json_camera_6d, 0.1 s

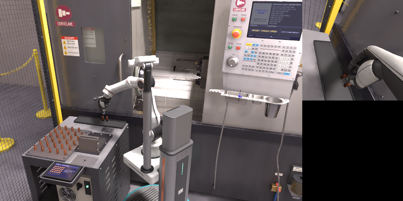R -426 98 2064, -4 88 47, -47 -43 77, 18, tips 21 47 177, 34 86 178, 9 86 178, -14 57 94, -30 55 84. Base. Camera 1863, 1 -92 -40
{"arm": {"position": [-0.426, 0.098, 2.064], "rotation": [-0.883, 0.184, -0.432, -0.467, -0.433, 0.771], "gripper": 0.018, "thumb": [0.021, 0.047, 0.177], "index": [0.034, 0.086, 0.178], "middle": [0.009, 0.086, 0.178], "ring": [-0.014, 0.057, 0.094], "little": [-0.030, 0.055, 0.084]}, "base": [0.000, 0.000, 0.000]}

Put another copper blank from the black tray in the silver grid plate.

{"arm": {"position": [-0.424, 0.099, 2.069], "rotation": [-0.890, 0.183, -0.417, -0.453, -0.438, 0.776], "gripper": 0.019, "thumb": [0.021, 0.047, 0.177], "index": [0.034, 0.086, 0.178], "middle": [0.009, 0.086, 0.178], "ring": [-0.014, 0.057, 0.094], "little": [-0.030, 0.055, 0.084]}, "base": [0.000, 0.000, 0.000]}
